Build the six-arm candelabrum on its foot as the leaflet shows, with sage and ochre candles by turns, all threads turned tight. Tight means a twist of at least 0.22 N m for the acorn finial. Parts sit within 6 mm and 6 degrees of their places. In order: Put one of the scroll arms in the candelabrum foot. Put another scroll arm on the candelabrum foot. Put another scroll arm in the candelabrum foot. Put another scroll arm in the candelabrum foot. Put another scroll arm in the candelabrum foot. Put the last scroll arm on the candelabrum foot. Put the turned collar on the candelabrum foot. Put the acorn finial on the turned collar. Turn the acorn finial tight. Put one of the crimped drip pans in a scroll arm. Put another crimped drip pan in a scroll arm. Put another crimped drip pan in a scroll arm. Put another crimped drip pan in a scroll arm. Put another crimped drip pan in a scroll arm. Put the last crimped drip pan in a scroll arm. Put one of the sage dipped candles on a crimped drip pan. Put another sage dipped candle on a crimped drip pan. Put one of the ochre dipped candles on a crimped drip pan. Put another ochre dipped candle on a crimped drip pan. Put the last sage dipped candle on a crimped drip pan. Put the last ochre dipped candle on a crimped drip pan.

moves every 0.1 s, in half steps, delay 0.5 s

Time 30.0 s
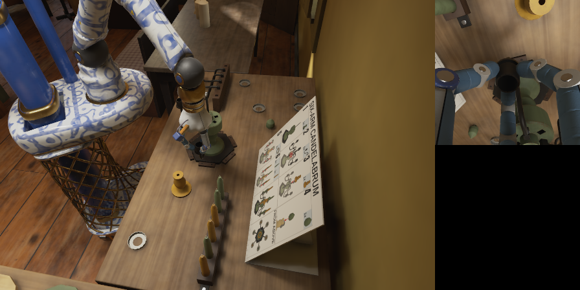C547 R477658397500600496445503583024t500481646i517510646m482511646e429546442

Rt500500501
hold
hold
hold
R500488500
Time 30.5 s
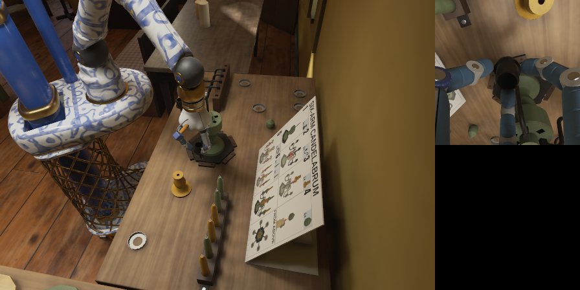C547 R477657397500600496445503583037t500473646i522513646m478513646e428546443

R500470500
R496448509500502500500
R486428524500508500500
R472428553500516500500
R457444584502524501500
R452466608502528501500
R452484618502532501500
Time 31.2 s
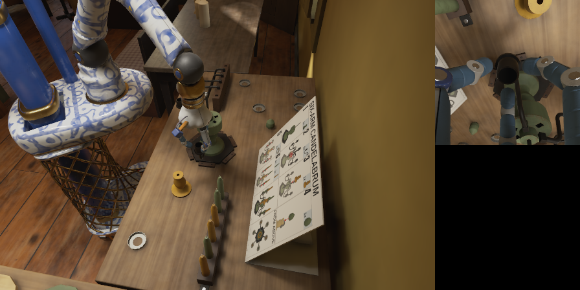C547 R477653397500600496445503583038t500473647i523514646m477514646e427545443

R456500624504532502500
R461510627503534503500
R470518626503534503500
R476524628504534502500
R482528629504532502500
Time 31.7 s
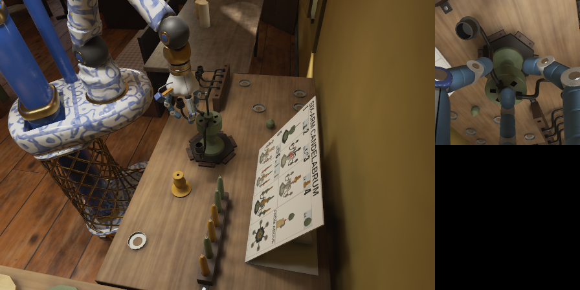C547 R468640417500600496461504592038t500473647i523514646m477514646e413535457

R486532628504532502500
R494536627504534502500
R500540627504534502500
R507542626504532502500
R511546626504530502500
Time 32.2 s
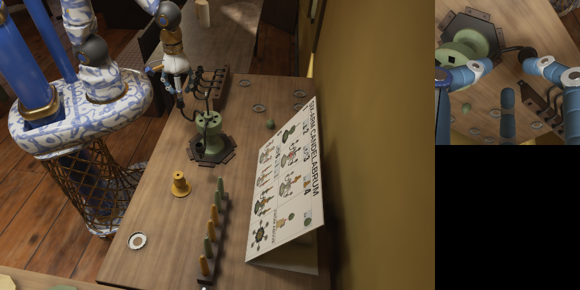C547 R460643450499600497490503600038t500473647i523514646m477514646e400531468

R516550619504530502500
R519554612504528502500
R517550591503522499500
R512544561503514499500
R508530533503508499500
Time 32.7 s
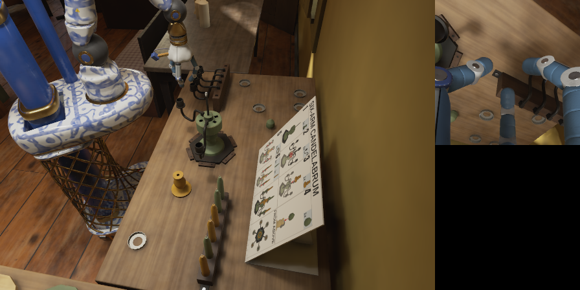C547 R460653482497600498520502598038t500473647i523514646m477514646e405532473

hold
R501504503
hold
hold
R499512502
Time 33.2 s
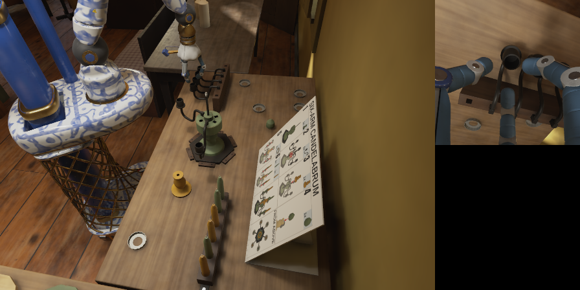C547 R464665504497600499537502593038t500473647i523514646m477514646e422538482

R497524501
R498536499
R496540498
R498538499
R498530499
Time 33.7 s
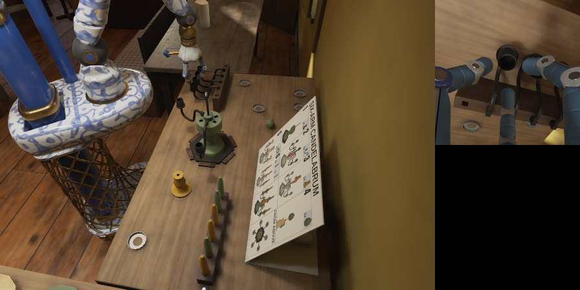C547 R465667505497600500539501592038t500473647i523514646m477514646e424539483

R500516500
hold
R500500500
hold
Rt500503500i498499501m501499501
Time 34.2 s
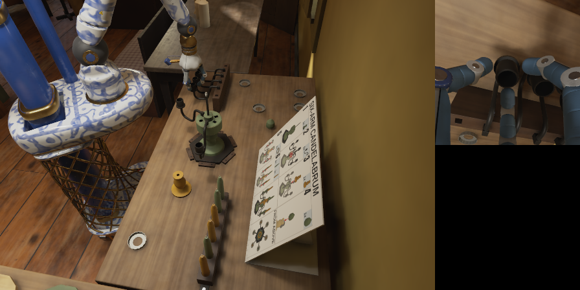C547 R464676505497600500538501592038t500473647i523514646m477514646e430543485

Rt500509500i494496501m506496501
Rt500504500i497498500m502498500
Rt500508497i490494496m510494496
Rt500503500i497498500m503499500
Rt500504500i496498500m504498500
Rt500504499i495497498m506497498
Rt500513493i483490489m518489489
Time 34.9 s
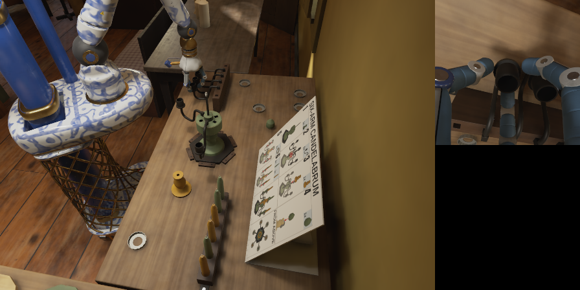C547 R464677505497600500538501592034t500476647i522513647m478513647e432544486

Rt500521487i473484480m528484480
R498498499500500496500t500522487i473484480m528484480
R498496499498500488500t500522487
R497492501497500486500t500519489i476486484m525486483
R497486501498500488500t500520489i475485483m527485482
R500472500t500521488i474484482m528484480
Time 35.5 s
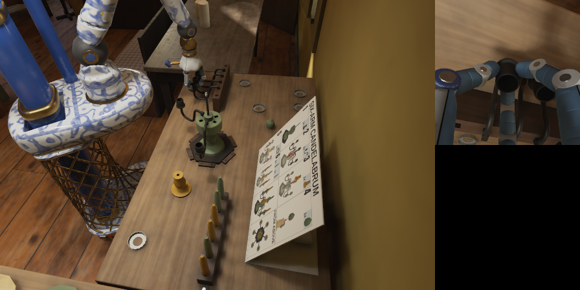C547 R464677505497600500538501592022t500482646i516509646m483510646e432544486

R501456498499500497500t500516492i480488488m522487486
R507444499500504500500t500514493i482489490m520489488
R519440497500510500500t500517491i479488487m523487485
R548436489500528500500t500519489i477486484m526485482
R577436482502548501500t500521488i474484481m528484479
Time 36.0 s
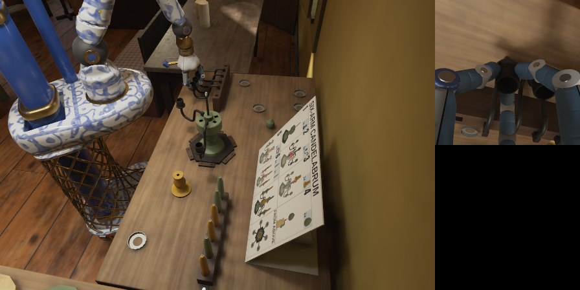C547 R464676505505600499538499592020t500483645i515509645m483509645e428542488

R595444474504562500500
R602454466504572500500
R601462464504576502500i474485482
R596466459502578501500
R590472455503576499500
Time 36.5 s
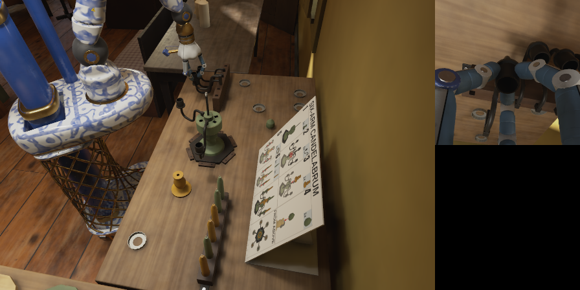C547 R468662504506600499547498588020t500483645i515509645m483509646e419537484

R582474452503576499500
R576478447502578501500
R569480442502578501500
R562482439503576499500
R554484438501576498500
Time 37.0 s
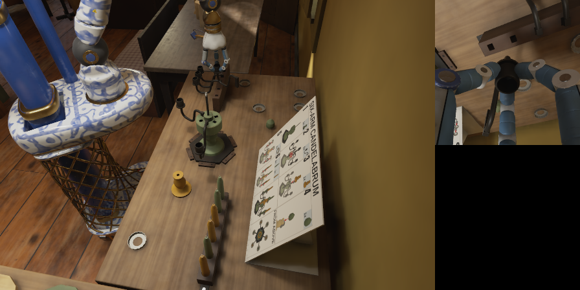C547 R494650495503600499591497542020t500483645i515509645m484509645e427540483

R546486435500576500500
R539486430502578501500
R533488425502578501500
R525490422499578502500
R518492419499576502500
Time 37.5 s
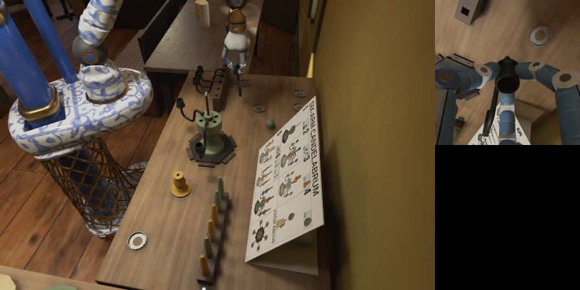C547 R513644481502600500596498473020t500483645i515509645m483509645e438548482

R511492416499576502500
R504494411499576502500
R498496409499578502500
R489498405499578502500
R483500400499576502500
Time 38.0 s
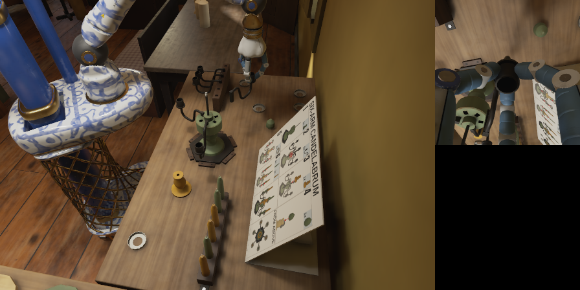C547 R522641462501600501555500417020t500483645i515509645m483509645e446554479

R475504397499576502500
R470508395498576504500
R464514399498574504500
R462520407498564504500
R472522432497546501500
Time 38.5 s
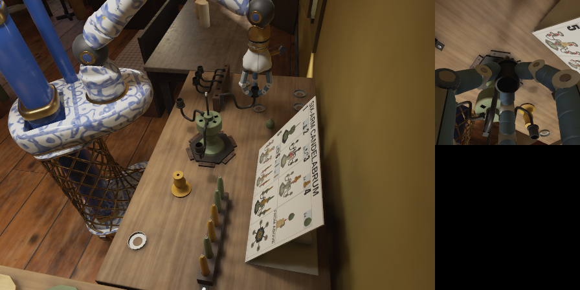C547 R523640439499600501488501401020t500483645i515509645m483509645e451559471

R484522461497526501500
R492516484497512501500
R497508492500506500500
R497502497500502500500
hold
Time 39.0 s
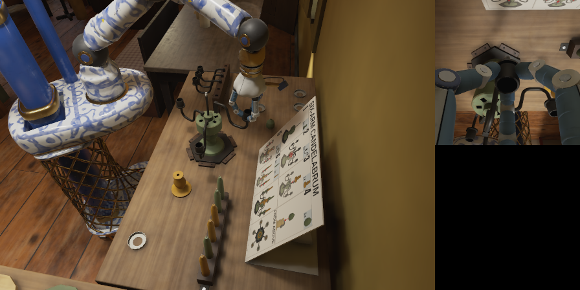C547 R514643412498600502429500429020t500483645i515509645m484509645e454563461

hold
hold
R495506507500500496500
R489512511499500493500
R490512509499500493500
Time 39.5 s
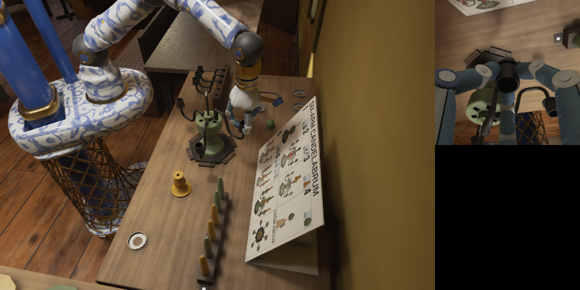C547 R512647407498600501420499440020t500483645i515509645m484509645e455565459

R497510503499500497500i475485483m529484479
R500510500
R499508502
R499506502
R500506500
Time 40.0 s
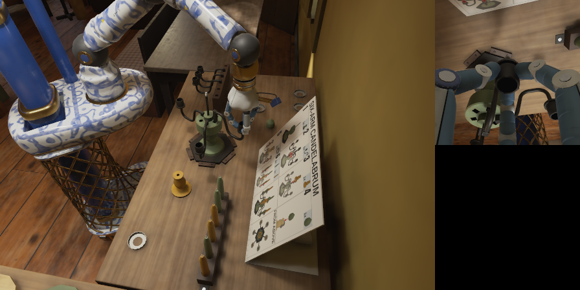C547 R511648407500600501420500439020t500483645i515509645m484509645e454563461

R500508500
R498508499
hold
R500502500
hold
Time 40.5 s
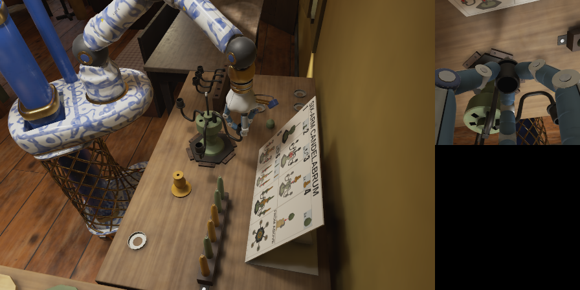C547 R510651408502600500420502439020t500483645i515509645m484509645e454563461

hold
R499508502499500497500
R499518502497500497500
R499522502
R500520500
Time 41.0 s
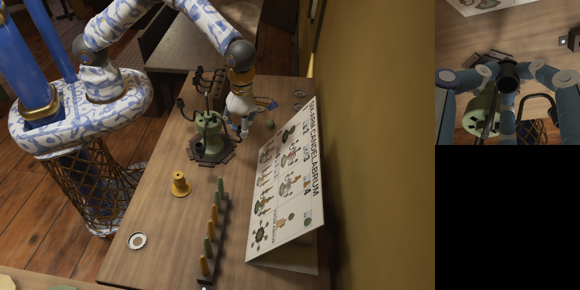C547 R510652408502600500420501439020t500483645i515509645m484509645e454563461

R500510500
hold
hold
hold
R500500500t500516491i480488488m522487485
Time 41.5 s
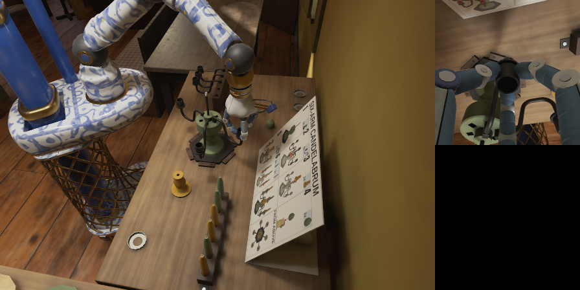C547 R510656409503600499420502439020t500483645i515509645m484509645e454564462

Rt500506498i493496497m508495496
Rt500499500i501500500m499500500
Rt500499500i501501500m499501500
Rt500499500i501501500m499501500
Rt500498500i501501500m499501500
Rt500495500i504502500m496502500
Rt500493500i506503500m495503500
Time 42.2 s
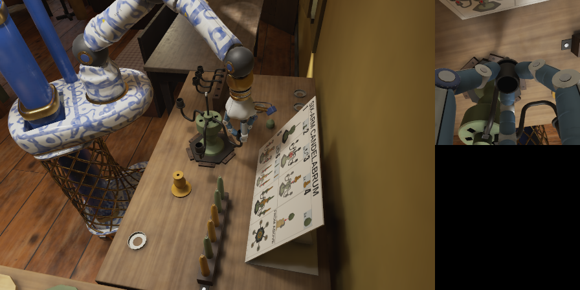C547 R510657409503600499420502439020t500482645i515509645m483509645e455564462

hold
Ri504502501
Rt500499501m499501501
hold
hold
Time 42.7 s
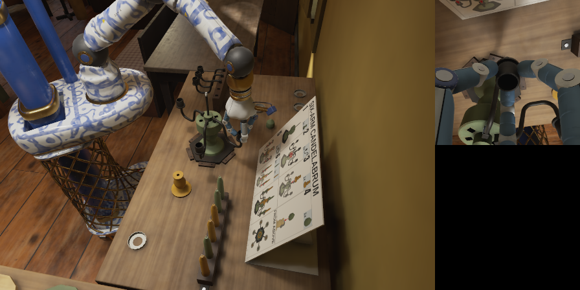C547 R510657409503600499420502439027t500479646i518511646m481511646e455564462

hold
R500496500
R500482500
R499466502500498500500
R500460522500488500500
R501466546500472500500
R498476579499452502500
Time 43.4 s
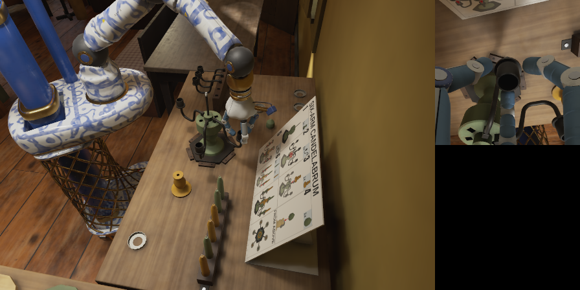C547 R510657409503600499420502439039t500473647i524514647m476514647e455564462

R496486604498434504500
R492494620498426504500
R490498625498422504500
R485502626499420502500
R482506624501418503500
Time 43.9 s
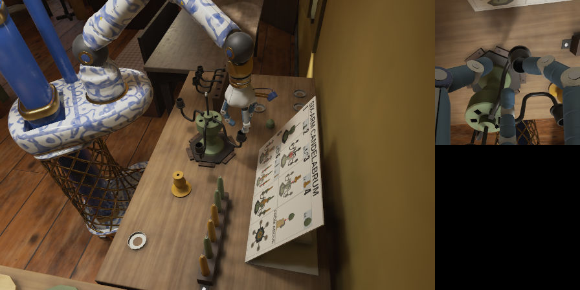C547 R510650415504600499430502429039t500473647i524514647m476514647e451560465

R478510623500420504500
R475512624500420504500
R469514623501420503500
R466514620503420503500
R462516619503420503500
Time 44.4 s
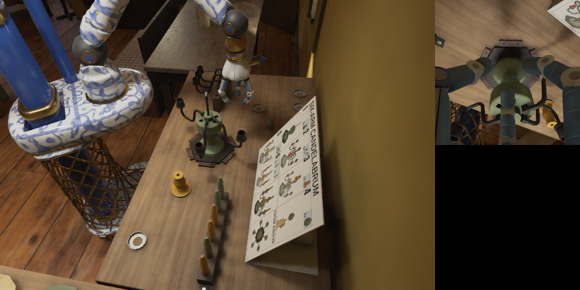C547 R508649447502600499492499400039t500473647i524514647m476514647e442550477

R459518617501420503500
R455518616501420503500
R451520616503420503500
R448524613503420503500
R445524609503422503500
